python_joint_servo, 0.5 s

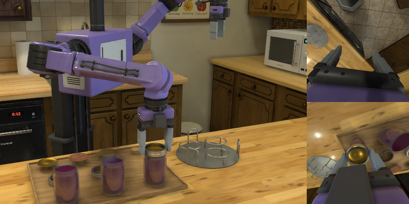R joints 115 65 59 87 70 99 -148, 534 -420 1040, 0 0 -100, -70 -72 0, 70. L joints 152 36 46 83 -4 -120 72, 498 247 1302, 0 0 -100, 0 100 0, 94. Torso joints 824. Camera 969 -1311 1471, -43 86 -28, 89 45 1
right.servo_j([2.005, 1.130, 1.028, 1.516, 1.226, 1.728, -2.576])
right.gripper.move(0.070)
left.servo_j([2.653, 0.626, 0.797, 1.457, -0.067, -2.091, 1.251])
left.gripper.move(0.094)
torso.move(0.824)

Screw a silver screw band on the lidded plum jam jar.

right.servo_j([1.985, 1.127, 1.027, 1.511, 1.234, 1.702, -2.566])
right.gripper.move(0.056)
left.servo_j([2.650, 0.623, 0.797, 1.453, -0.067, -2.091, 1.250])
